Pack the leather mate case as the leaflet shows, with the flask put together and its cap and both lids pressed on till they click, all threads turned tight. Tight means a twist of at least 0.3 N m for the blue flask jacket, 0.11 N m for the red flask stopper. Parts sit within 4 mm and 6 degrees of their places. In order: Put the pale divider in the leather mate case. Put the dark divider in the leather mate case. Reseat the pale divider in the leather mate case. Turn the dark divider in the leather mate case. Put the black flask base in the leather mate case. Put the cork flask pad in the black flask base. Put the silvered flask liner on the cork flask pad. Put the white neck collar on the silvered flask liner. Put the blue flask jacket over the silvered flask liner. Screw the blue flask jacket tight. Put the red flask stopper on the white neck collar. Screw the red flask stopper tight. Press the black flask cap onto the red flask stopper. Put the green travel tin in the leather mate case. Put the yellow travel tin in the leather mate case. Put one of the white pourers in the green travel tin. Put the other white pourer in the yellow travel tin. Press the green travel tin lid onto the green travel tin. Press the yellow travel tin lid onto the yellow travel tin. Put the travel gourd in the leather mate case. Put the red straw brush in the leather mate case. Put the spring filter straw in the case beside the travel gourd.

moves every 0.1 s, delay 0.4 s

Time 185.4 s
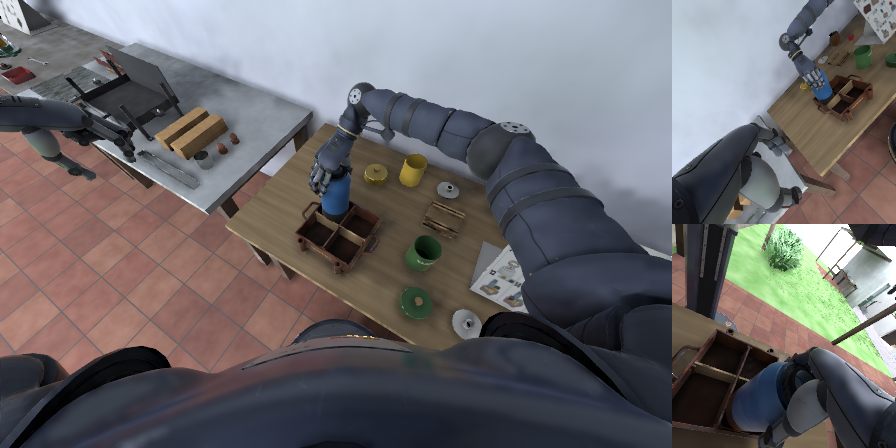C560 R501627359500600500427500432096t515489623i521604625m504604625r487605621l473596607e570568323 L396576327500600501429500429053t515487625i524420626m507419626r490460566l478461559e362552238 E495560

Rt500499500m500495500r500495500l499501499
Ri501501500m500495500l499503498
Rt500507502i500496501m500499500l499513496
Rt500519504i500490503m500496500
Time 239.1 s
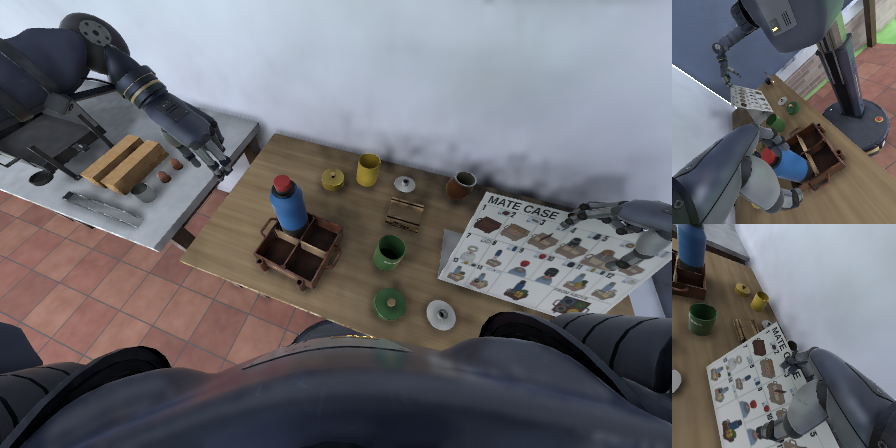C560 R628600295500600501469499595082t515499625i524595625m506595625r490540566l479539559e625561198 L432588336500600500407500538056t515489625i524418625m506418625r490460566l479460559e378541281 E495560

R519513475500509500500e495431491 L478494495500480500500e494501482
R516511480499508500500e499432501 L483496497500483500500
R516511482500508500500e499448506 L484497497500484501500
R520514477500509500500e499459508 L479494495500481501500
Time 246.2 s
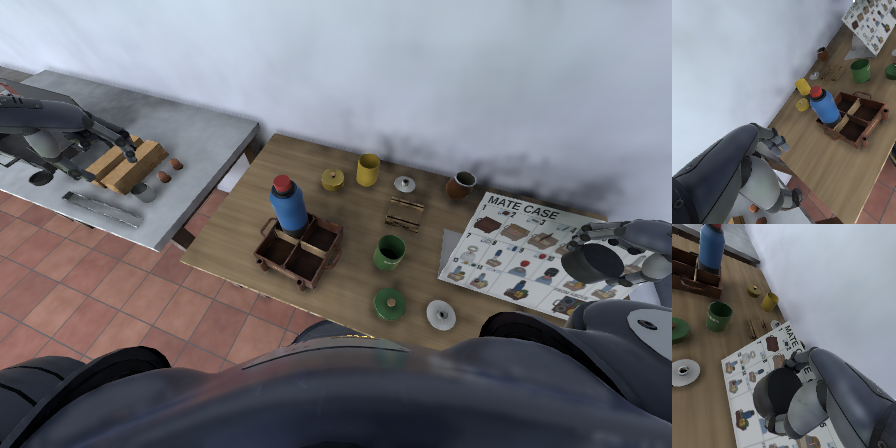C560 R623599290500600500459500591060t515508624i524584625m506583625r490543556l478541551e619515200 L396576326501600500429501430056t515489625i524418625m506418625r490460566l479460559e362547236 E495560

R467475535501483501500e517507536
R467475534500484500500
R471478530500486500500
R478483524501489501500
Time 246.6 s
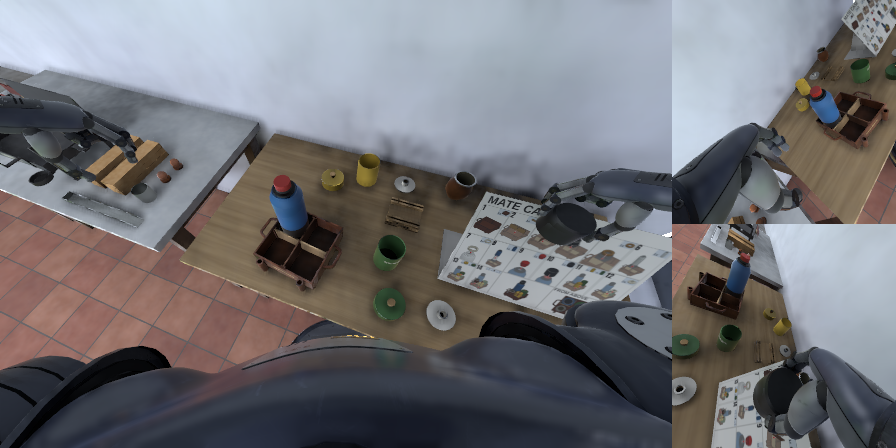C560 R607588305500600499437501577060t515508624i524584625m506583625r490543556l478541551e625515212 L396576326501600500429501430056t515489625i524418625m506418625r490460566l479460559e362547236 E495560

R487490514501493501500
R495497505
R499500500
hold
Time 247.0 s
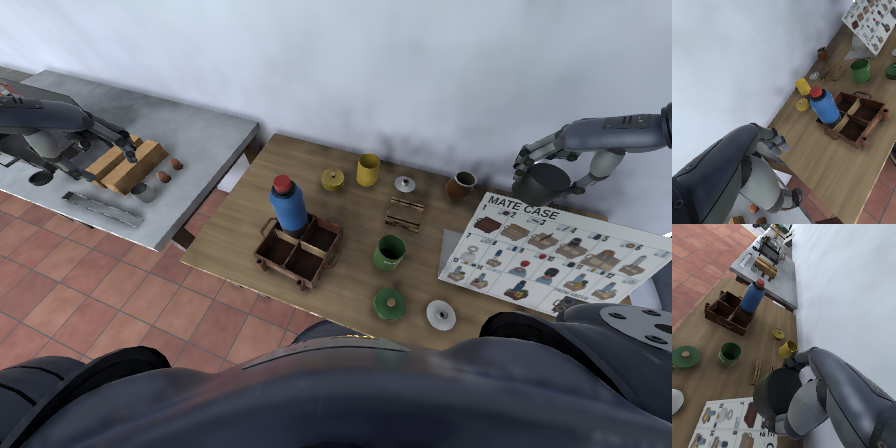C560 R594577319500600499421501561060t515508624i524584625m506583625r490543556l478541551e632519229 L396576326501600500429501430056t515489625i524418625m506418625r490460566l479460559e362547236 E495560

Rt501533494
R500501501
R499501503500499500500
R497501506500497499500e504509509
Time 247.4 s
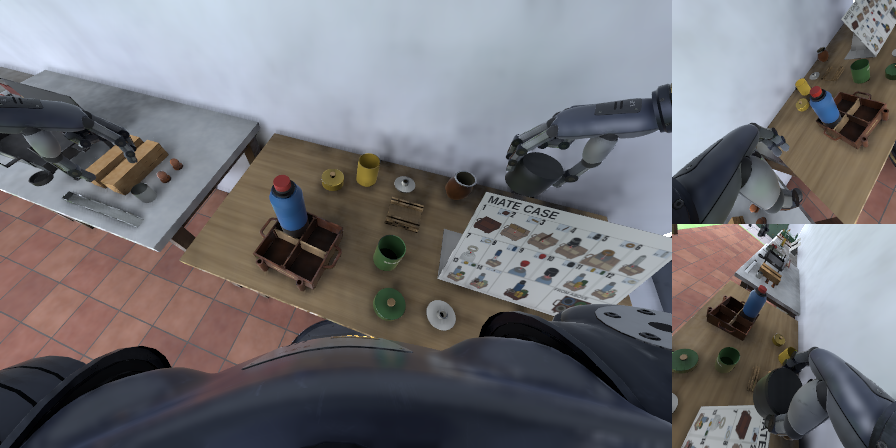C560 R592576322500600500418500558060t515508624i524584625m506583625r490543556l478541551e634522235 L396576326501600500429501430056t515489625i524418625m506418625r490460566l479460559e362547236 E495560

R496501509500496499500e507518515
R495500513500495499500e509526520
R496500517501495498500e508531526
R496500519501497498500e507538528
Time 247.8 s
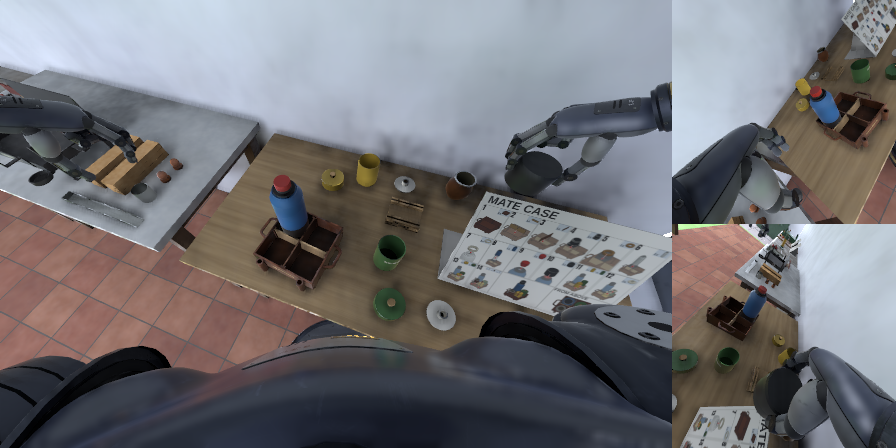C560 R591575323500600500418500557060t515508624i524584625m506583625r490543556l478541551e635522235 L396576326501600500429501430056t515489625i524418625m506418625r490460566l479460559e362547236 E495560

R497499521501499499500
R499499521
R500501520501502500500
R501502518500504501500e494539528
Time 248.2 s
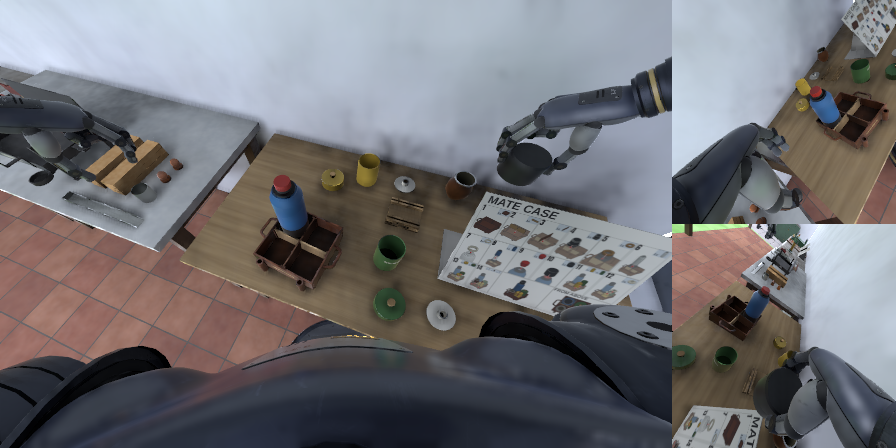C560 R590575329502600501414502551060t515508624i524584625m506583625r490543556l478541551e638533244 L396576326501600500429501430056t515489625i524418625m506418625r490460566l479460559e362547236 E495560

R502502515500504501500e493537523
R502503512499504501500e492530520
R502503508499504501500e493520515
R501502504e496513507
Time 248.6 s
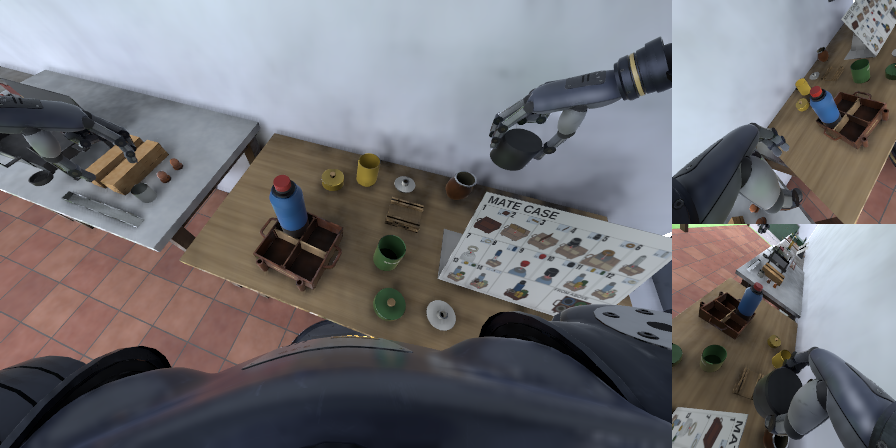C560 R589575338502600502415501552060t515508624i524584625m506583625r490543556l478541551e638550257 L396576326501600500429501430056t515489625i524418625m506418625r490460566l479460559e362547236 E495560

R500502501500501500500
hold
hold
R487502500500501500500
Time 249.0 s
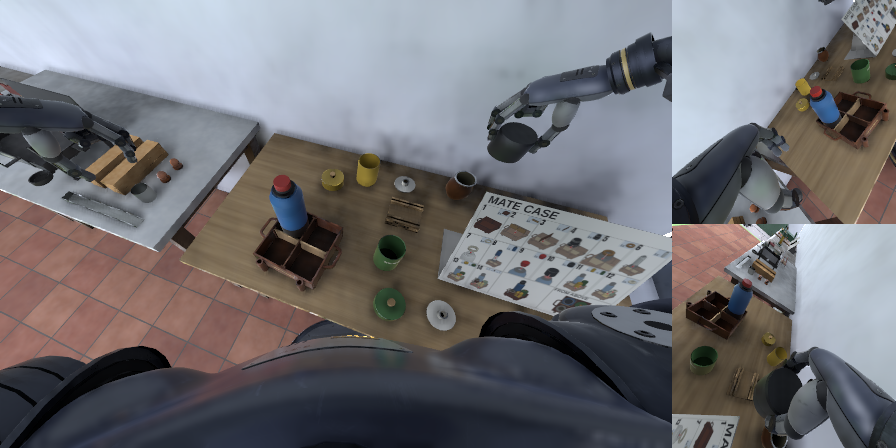C560 R590576343500600500418500557060t515508624i524584625m506583625r490543556l478541551e635564265 L396576326501600500429501430056t515489625i524418625m506418625r490460566l479460559e362547236 E495560

R473505500
R460507500500502500500
R452508501500503500500
R449508501500504500500
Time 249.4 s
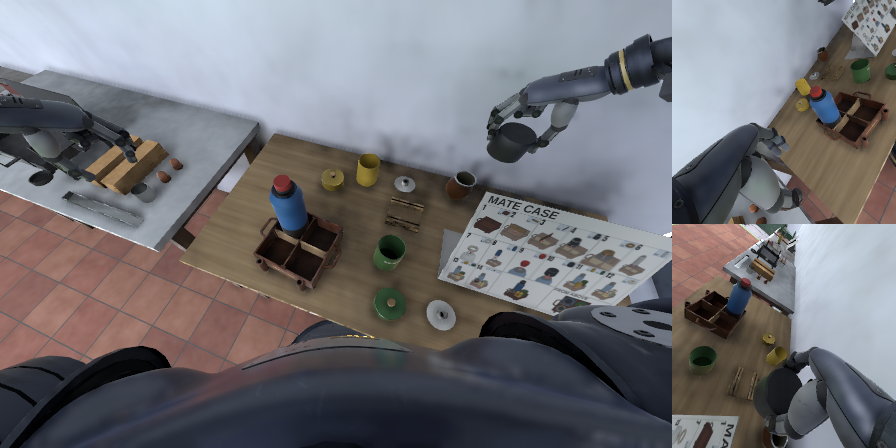C560 R589576343500600500419500558060t515508624i524584625m506583625r490543556l478541551e635565266 L396576326501600500429501430056t515489625i524418625m506418625r490460566l479460559e362547236 E495560

R448508500500504500500
R448509500501503501500
R448509500501503501500
R448508500500504500500
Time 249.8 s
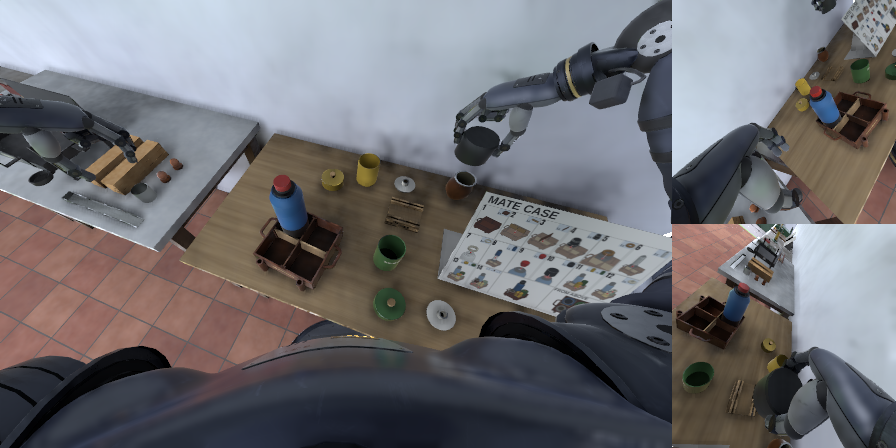C560 R571579343500600500421501561060t515508624i524584625m506583625r490543556l478541551e631570274 L396576326501600500429501430056t515489625i524418625m506418625r490460566l479460559e362547236 E495560

R448508501500504500500
R448509501500503501500
R448509500500503501500
R448508500501504500500
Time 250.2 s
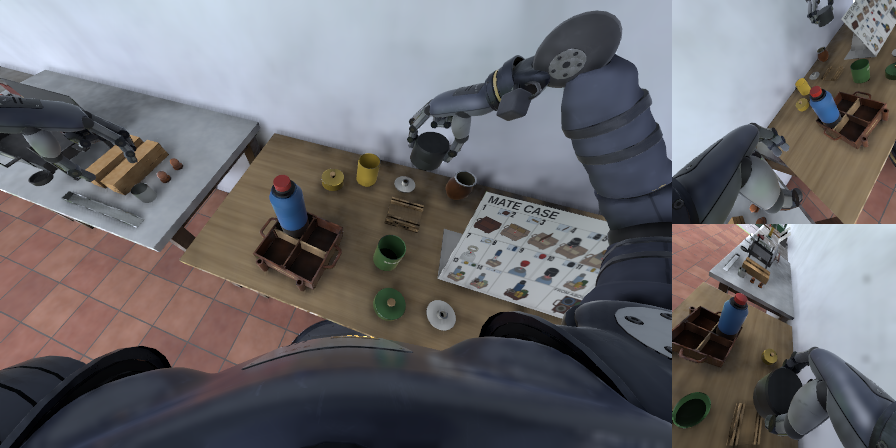C560 R548582343500600500424500565060t515508624i524584625m506583625r490543556l478541551e622577287 L396576326501600500429500430056t515489625i524418625m506418625r490460566l479460559e362547236 E495560

R449508501501504500500
R449509501500503500500
R448509500500503500500
R448509500500504500500
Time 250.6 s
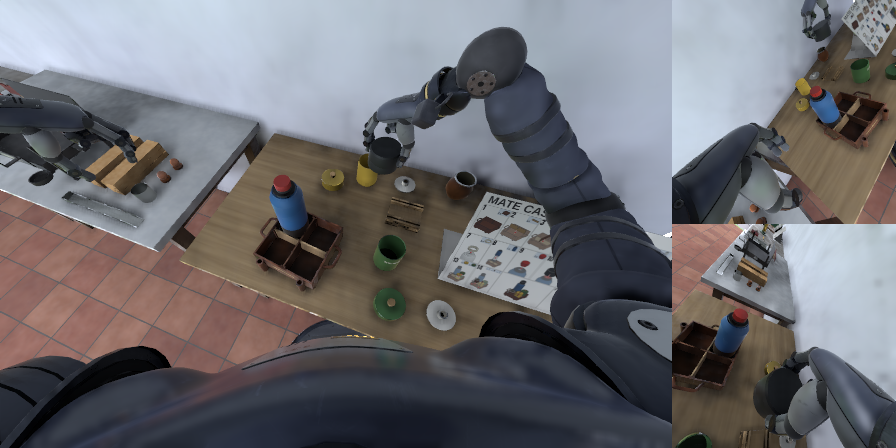C560 R522586344500600500428500570060t515508624i524584625m506583625r490543556l478541551e602582304 L396576326501600500429500430056t515489625i524418625m506418625r490460566l479460559e362547236 E495560

R448508500501504501500
R449508501501503501500
R449509500500503500500
R450511500500503500500e462488511
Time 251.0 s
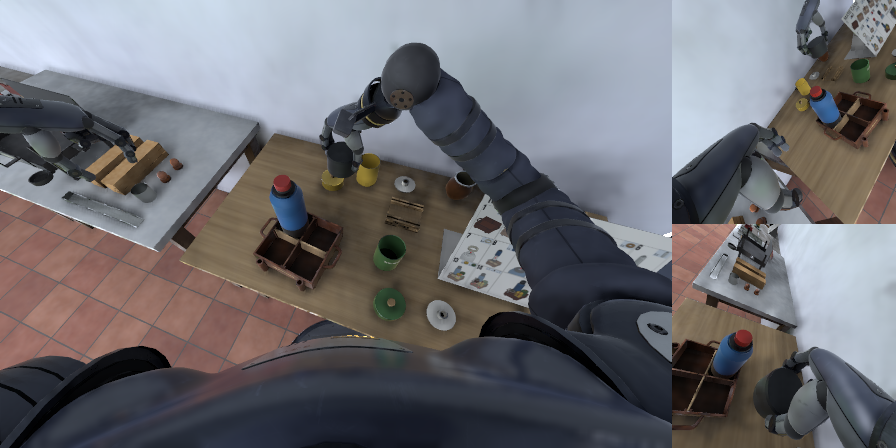C560 R502589344501600500432501573060t515508624i524584625m506583625r490543556l478541551e588584312 L396576326501600500429500430056t515489625i524418625m506418625r490460566l479460559e362547236 E495560

R455513500501503501500e468488508
R469516501501503501500e478498502
R484518500
R495512500
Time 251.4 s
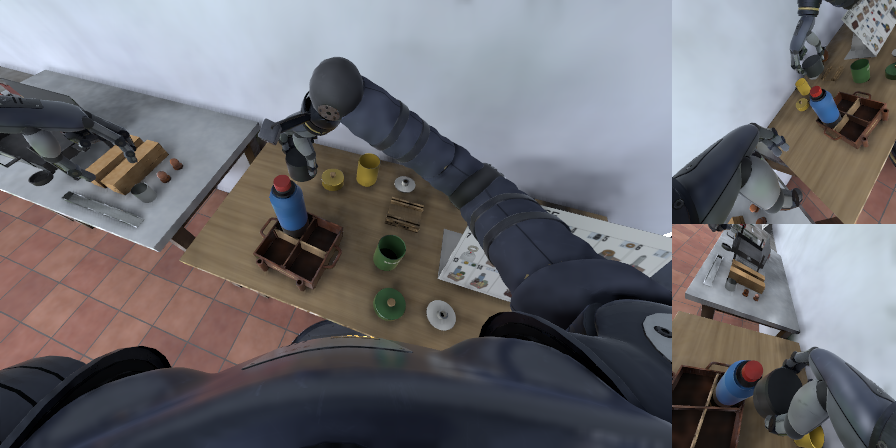C560 R476593344501600499436501577060t515508624i524584625m506583625r490543556l478541551e563582319 L396576326501600500429501430056t515489625i524418625m506418625r490460566l479460559e362547236 E495560

hold
hold
R500501500
R500502500
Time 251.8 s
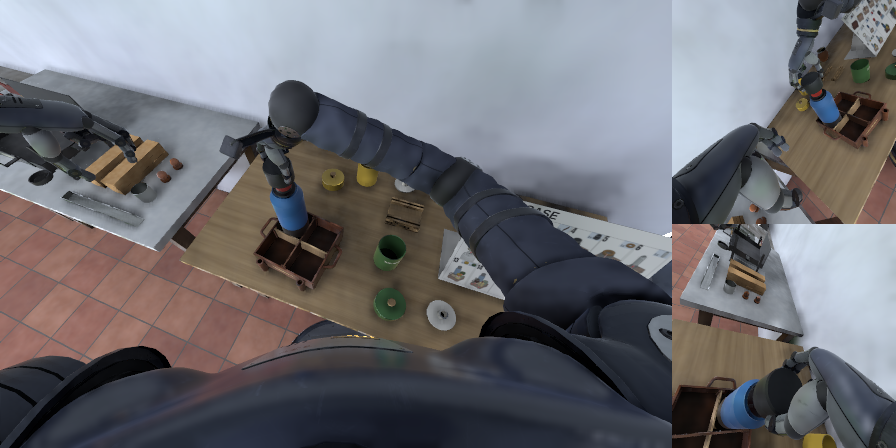C560 R467599345500600500438500579060t515508624i524584625m506583625r490543556l478541551e557582319 L396576326501600500429501430056t515489625i524418625m506418625r490460566l479460559e363547236 E495560

R499508502497500498500
R499514504494500497500
R498517505493500496500
R497517504494500496500
